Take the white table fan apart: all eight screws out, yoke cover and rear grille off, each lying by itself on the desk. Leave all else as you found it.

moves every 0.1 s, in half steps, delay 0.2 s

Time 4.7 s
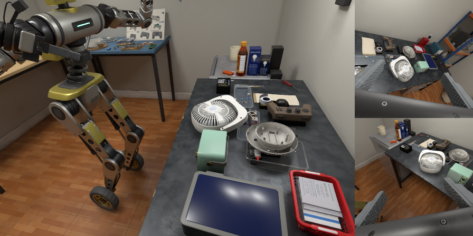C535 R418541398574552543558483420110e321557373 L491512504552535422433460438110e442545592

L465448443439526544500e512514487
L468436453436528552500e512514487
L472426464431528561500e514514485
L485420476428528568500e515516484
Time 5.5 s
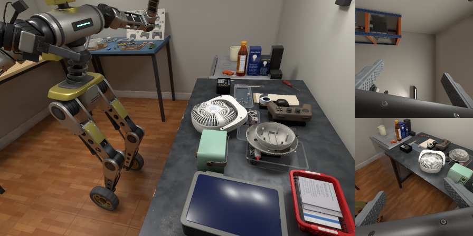C535 R418541398574552543558483420110e321557373 L482485487514468406492405531110e447550587

L592474527428522598500
L609502528431520601500
L620534523435518602500e516510479
L622566515440514605500e517514475
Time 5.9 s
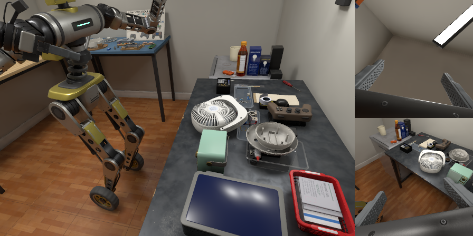C535 R418541398574552543558484420110e321557373 L499477492534439428557453567110e451553582

L616596505445508606500e517512475
L602624497451504604500e514508478
L584642491457500600500e514508478
L561654486463496598500e513506480
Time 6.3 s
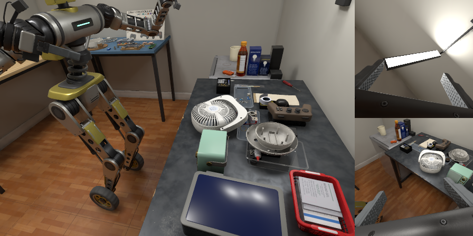C535 R418541398574552543558483420110e321557373 L524493494573455448568536564110e454556577

L537658481471492594500e513504482
L515658481479490587500e513502482
L496650482484488581500e512504481
L481638485490488573500e510504483
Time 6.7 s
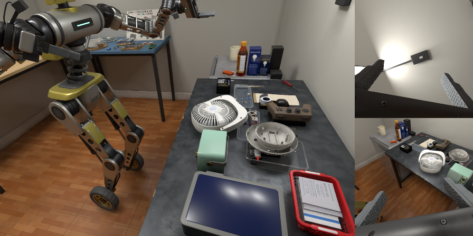C535 R418541398574552543558483420110e321557373 L535526491590503457520585549110e457557573

L468622489494488564500e509502484
L463608492498488556500e508502486
L461590495501488548500e508500486
L464572498501490541500e507500488
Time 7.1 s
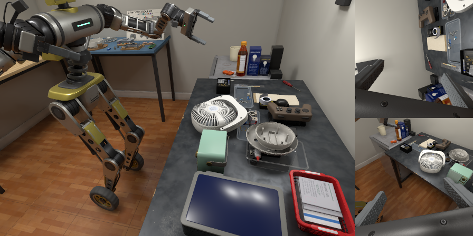C535 R418541398574552543558484420110e321557373 L531555488581546463471586543110e459558569

L468552499503494532500e504500491
L474538501503496522500e503500492
L484524501502496514500
hold
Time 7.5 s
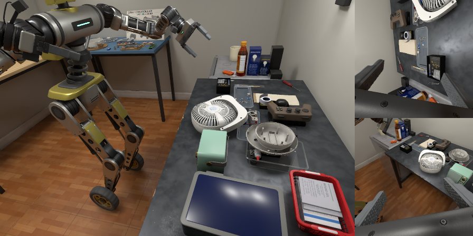C535 R418541398574552543558483420110e321557373 L523569488567567469446573541110e460558567

L498502499
hold
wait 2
Le499512492
Le493534480
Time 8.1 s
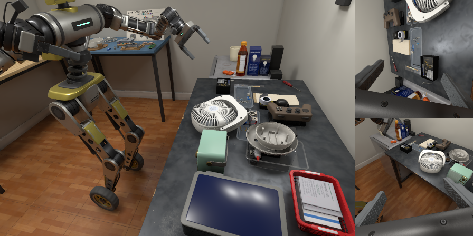C535 R418541398574552543558483420110e321557373 L522571488565570470442570541110e460559566

Le487554465
Le484560455
Le483558452
Le483554447
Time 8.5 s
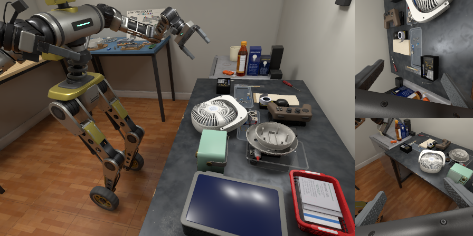C535 R418541398574552543558483420110e321557373 L522571487565570470442571541110e459565562

L500498500e479550441
Le478546436
Le478542433
Le480536437
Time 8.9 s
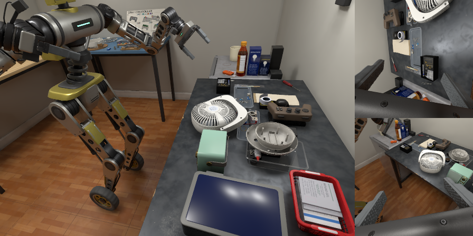C535 R418541398574552543558483420110e321557373 L522571488564570470442570541110e455577551

L500502500
hold
hold
hold
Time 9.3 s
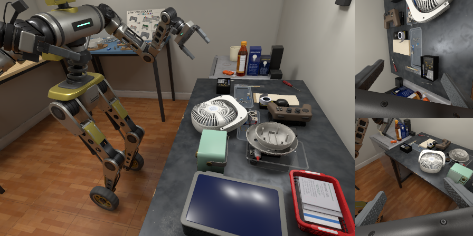C535 R418541398574552543558484420110e321557373 L522571488564570470442570541110e451584540

hold
B500500504
B502500513
B503500525
R502500501 L502500501 B504500536
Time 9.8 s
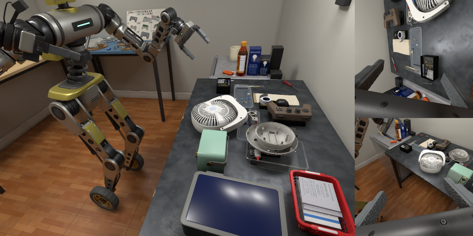C535 R418541398574552543558483420110e321557373 L522571488565570471442571541110e450584540

R502500501 L500500503 B505500545
R502500501 B506500554
L500502503 B507501562
R502500501 B508501569
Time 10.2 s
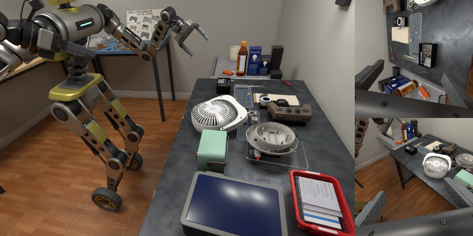C535 R426541402570552549564484425110e334557368 L522571500567570476439571536110e446584547

B509501573
B509500577
B509500579
B509501580
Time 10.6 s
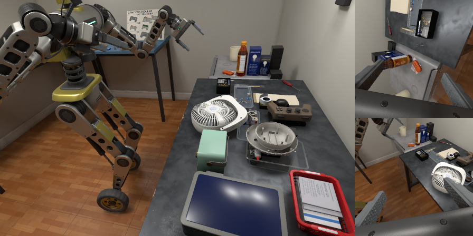C535 R447541415558552563579484441110e361556362 L518571533571570491432571521110e435584561

B509501578
B509501575
B508500571
B507500565
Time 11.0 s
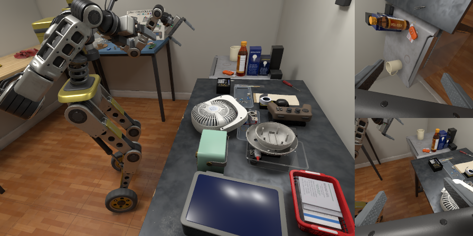C535 R463541432543552574590484459110e394556363 L508571561571570506429571507110e419584573

B507500557
B506501549
B505500540
R498500499 L501498498 B503500529
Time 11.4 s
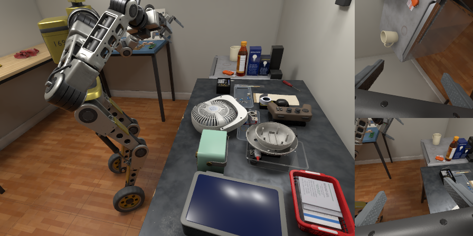C535 R476541453526552581597484480110e421556369 L491571589568570522430571491110e404584580

B502500518
R500500497 L502500497
B503500495
B508500483
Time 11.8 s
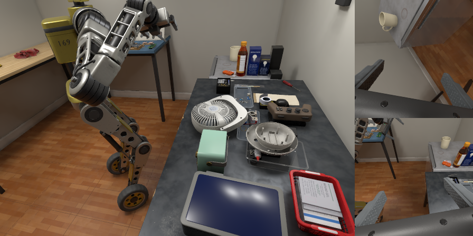C535 R480541463518552583598484489110e433557374 L482571600565570528431571484110e396584582

B515500471
R503500500 L503502500 B522499460
R501500498 B527499450
L504500498 B531498441
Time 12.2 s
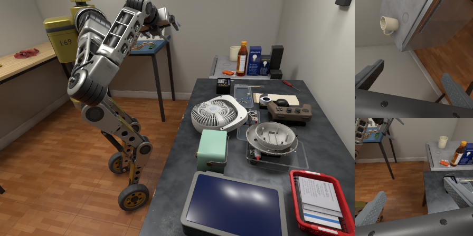C535 R482541460522552583597483485110e431557373 L490571597567570525430571487110e403584583

B535498433
B538497428
B540497424
R498500499 B541497422
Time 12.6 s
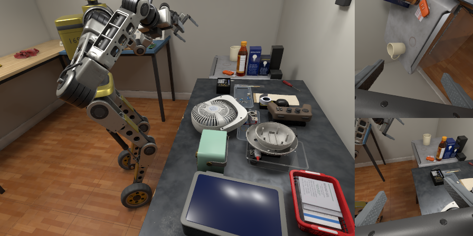C535 R488541448535552578593483469110e423557372 L520571582570570513429571499110e432584583

L500500497500502500500 B541497421
R500500500 B540497423
B538497427
L499498502 B535498432
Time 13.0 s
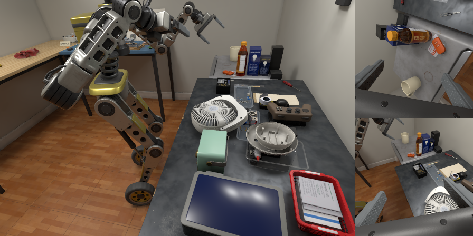C535 R493541432552552567584483448110e412557373 L555571554571570497431570516110e470584575

B531498439
B527499448
B522499458
L499500502 B517500469
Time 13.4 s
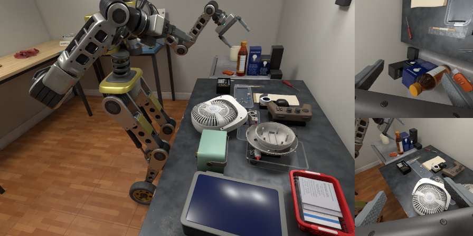C535 R494541416565552555571483432110e402557375 L580571523569571482436570530110e501584562

B510500481
R500500503 L499500502500498500500 B504500492
R500500503 L499500504 B501500498
L499498502 B501500499
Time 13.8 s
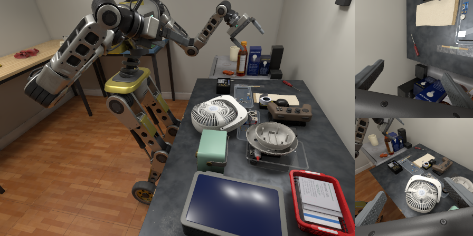C535 R494541409570552549564484425110e398557377 L590571506566571475439570537110e515584553

B502500497
B503500494
B503500493
B504500492
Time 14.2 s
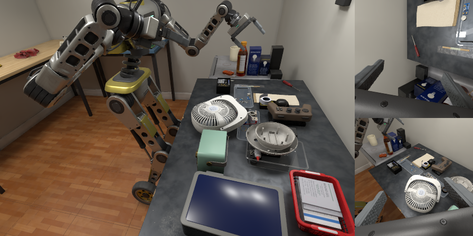C535 R494541409571552548563483425110e398557377 L590571506566571475439570536110e516584552

B505500490
B506500489
B507500488
B507500487
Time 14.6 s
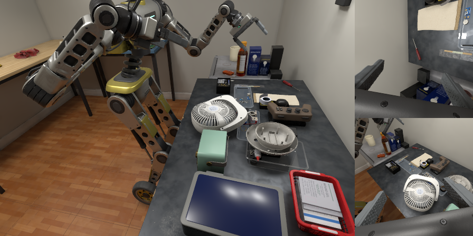C535 R493541407572552546562483423110e397557378 L592571501566570474440570538110e519584550

B507500486
B508500485
B509500484
B509500483
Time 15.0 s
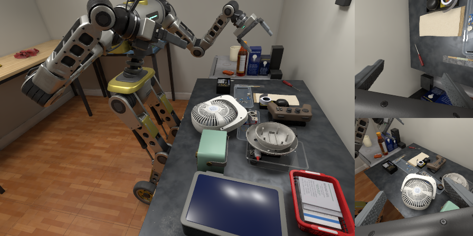C535 R493541404574552543559483421110e395557379 L595571495565571471441570540110e524584546

B509500483
B509499483
B509499482
B509500482
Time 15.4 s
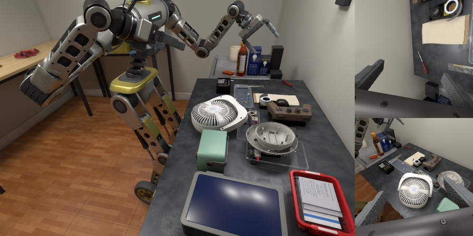C535 R492541400576552540555483418110e394557380 L599571486563571468443570543110e530584541

B509500482
B509500483
B509500483
B509500483
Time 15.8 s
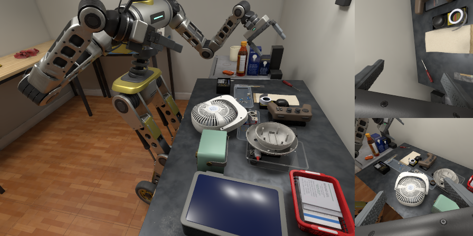C535 R491541396578552536550483415110e391557381 L602571476561571465446570546110e537584534

B509500483
B508500484
B508500485
B507500486
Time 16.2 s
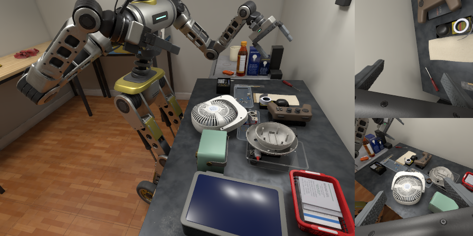C535 R489541393579552532546483413110e390557383 L605571467560571462448570549110e543584528

B507500487
B506500488
B506500490
B505500491
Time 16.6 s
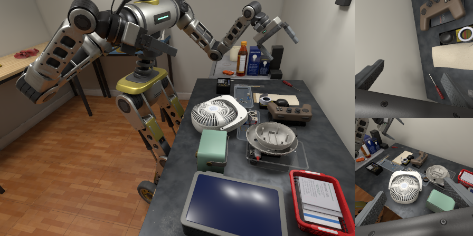C535 R488541390581552528542483411110e388557384 L607571459558571459450570551110e547584523

B504500492
B503500493
B503500495
B502500497
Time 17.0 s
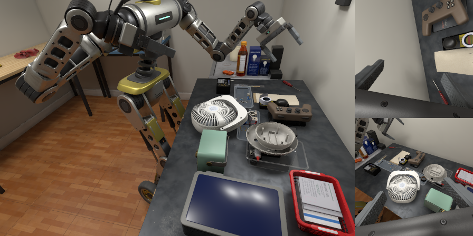C535 R488541388581552526539484410110e387557385 L608571453557571457452570552110e550584519

hold
hold
hold
hold
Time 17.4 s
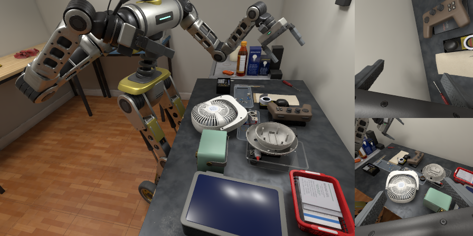C535 R487541387582552525538484409110e387557385 L608571451556571457452570553110e551584518

hold
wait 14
R514496485511490488493 L514514518494492511492
R529490469523482477482 L528528539487484523482
R541490459530474470500 L537536548485478529500
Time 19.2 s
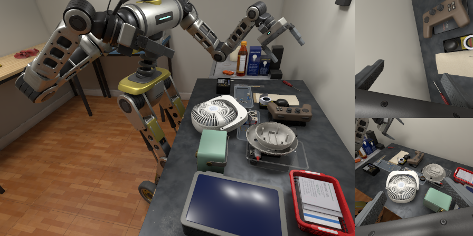C535 R487541387582551526539484409110e387557385 L609571452556571457452570552110e551584518

R550490457531468466487 L539538552486476532491
R559494462531466466500 L539538552485476534500
R563496470526464469483e548438431 L535536549484478531490
R553498480517472478500e540416437 L528528536489484522500
